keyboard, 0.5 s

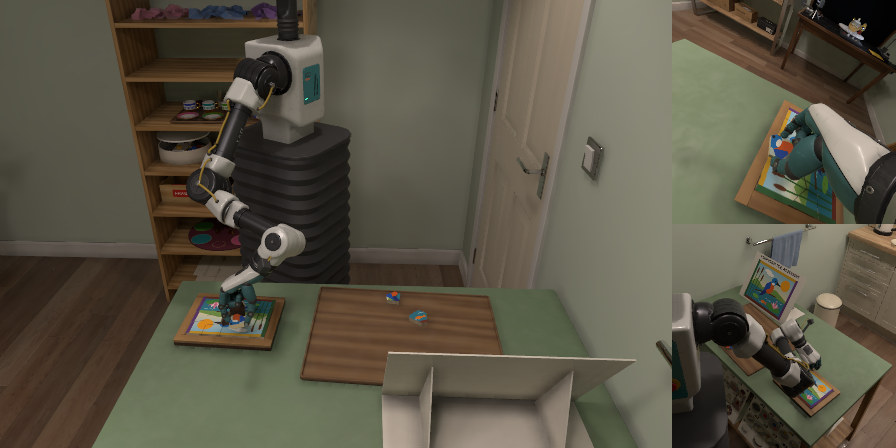R -253 819 1016, -4 97 -25, -100 -2 7, 20, tips 15 21 124, 15 70 126, 7 44 67, -10 41 59, -22 40 54. Base. Camera 898, 0 48 88, 100 1 0

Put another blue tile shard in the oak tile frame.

> a32 f24 w48 q4 x15
